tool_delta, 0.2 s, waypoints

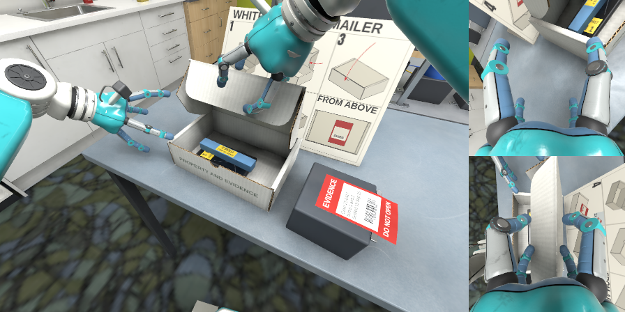R 17 150 315, -46 79 41, 88 32 36, 67, tips 0 -40 123, 39 0 123, 0 41 123, -41 0 123. L -190 274 379, 63 62 47, 64 -7 -76, 126, tips 0 76 122, 73 0 123, 0 -73 123, -72 0 123. Base. Head 14 46. Camera 352, 0 72 70, 100 0 0

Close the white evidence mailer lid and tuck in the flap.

R474493517490510490499t500499500i501500500m500499500r498500500 L487499509505497507494t500486505i500500500r500500500 B500500500 E498500
